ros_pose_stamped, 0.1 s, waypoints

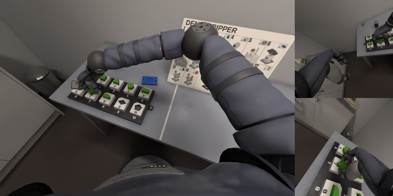R 498 199 49, -3 3 -100, 58 82 1, 31, tips 15 24 124, 24 73 126, 6 66 124, -10 43 56, -22 42 51. L 340 460 307, 0 0 -100, -100 0 0, 37, tips 15 -21 124, 24 -73 126, 6 -73 126, -10 -41 66, -21 -39 60. Base. Camera 120 -10 504, 54 -8 -84, -15 -99 0
right_pose: {position: {x: 0.4979, y: 0.1993, z: 0.0486}, orientation: {x: -0.303, y: -0.953, z: -0.011, w: 0.019}}
right_gripper: {position: 0.0308}
right_thumb: {thumb_x: 0.0151, thumb_y: 0.0238, thumb_z: 0.1240}
right_index: {index_x: 0.0242, index_y: 0.0730, index_z: 0.1257}
right_middle: {middle_x: 0.0059, middle_y: 0.0663, middle_z: 0.1242}
right_ring: {ring_x: -0.0101, ring_y: 0.0432, ring_z: 0.0558}
right_little: {little_x: -0.0219, little_y: 0.0419, little_z: 0.0505}
left_pose: {position: {x: 0.3396, y: 0.4602, z: 0.3072}, orientation: {x: -0.707, y: 0.707, z: -0.001, w: 0.000}}
left_gripper: {position: 0.0372}
left_thumb: {thumb_x: 0.0145, thumb_y: -0.0209, thumb_z: 0.1241}
left_index: {index_x: 0.0238, index_y: -0.0732, index_z: 0.1259}
left_middle: {middle_x: 0.0056, middle_y: -0.0729, middle_z: 0.1256}
left_ring: {ring_x: -0.0100, ring_y: -0.0407, ring_z: 0.0662}
left_little: {little_x: -0.0212, little_y: -0.0390, little_z: 0.0596}
base: {forward: 0.0000, left: 0.0000, turn_left: 0.000}

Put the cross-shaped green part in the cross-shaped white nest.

right_pose: {position: {x: 0.4980, y: 0.1984, z: 0.0604}, orientation: {x: -0.298, y: -0.954, z: -0.013, w: 0.016}}
right_gripper: {position: 0.0463}
right_thumb: {thumb_x: 0.0151, thumb_y: 0.0158, thumb_z: 0.1240}
right_index: {index_x: 0.0242, index_y: 0.0794, index_z: 0.1249}
right_middle: {middle_x: 0.0059, middle_y: 0.0773, middle_z: 0.1252}
right_ring: {ring_x: -0.0100, ring_y: 0.0402, ring_z: 0.0588}
right_little: {little_x: -0.0209, little_y: 0.0399, little_z: 0.0555}
left_pose: {position: {x: 0.3393, y: 0.4601, z: 0.3072}, orientation: {x: -0.707, y: 0.707, z: -0.001, w: 0.000}}
left_gripper: {position: 0.0373}
left_thumb: {thumb_x: 0.0147, thumb_y: -0.0201, thumb_z: 0.1241}
left_little: {little_x: -0.0210, little_y: -0.0389, little_z: 0.0597}
base: {forward: 0.0003, left: 0.0000, turn_left: 0.000}
